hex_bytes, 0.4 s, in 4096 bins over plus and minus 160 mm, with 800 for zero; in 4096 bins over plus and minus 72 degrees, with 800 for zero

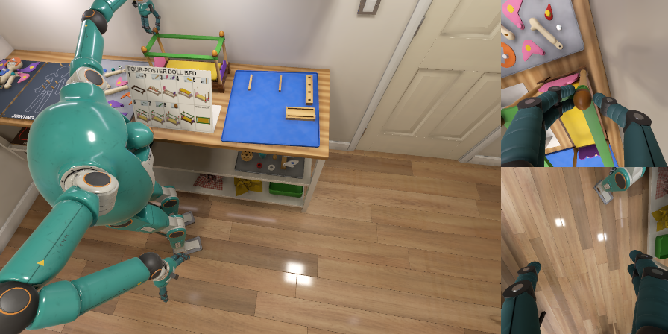R -319 960 125, 0 100 1, 33 -1 95, 126, tips 0 -75 146, 12 74 147, -12 74 147. L -557 779 1332, 1 100 0, 50 0 86, 26, tips 0 21 146, 12 -22 147, -12 -21 146. Base. Camera 1024, -5 86 51, 100 5 0

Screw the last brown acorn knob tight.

8008008008008008000008008008008008008008008008008097EF7FA8007F5351C27800800800800800800800808800800800800
